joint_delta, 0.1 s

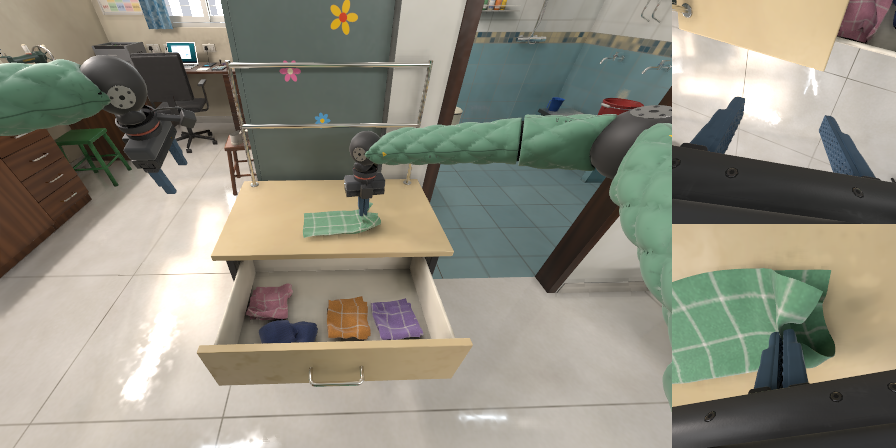R joints 97 30 -108 93 -86 77 -125, 831 -81 850, 0 -3 -100, 11 -99 3, 2. L joints 118 68 -109 120 88 -80 -37, 704 372 1051, 30 1 -96, -95 -3 -30, 78. Torso joints 592. Base. Head 0 39. Camera 149 3 1362, 77 0 -64, 0 -100 0

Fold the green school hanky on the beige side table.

R510486500497501516511501 B500500500
